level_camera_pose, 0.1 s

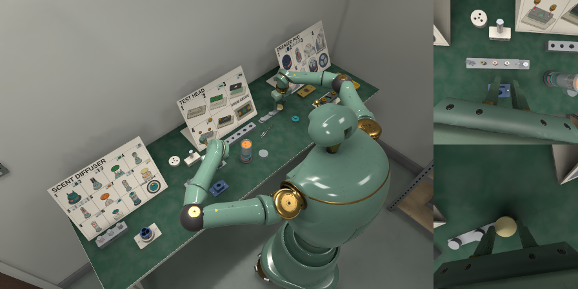R 298 1209 1192, 0 100 0, 87 0 49, 45. L -79 1087 721, -16 94 31, 89 0 46, 24. Base. Camera 2090, -4 79 61, 100 6 0
R575802548500600500587500549045 L480772430484594531589500546024 B500500500

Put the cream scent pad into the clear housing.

R574800547500600500587500550038
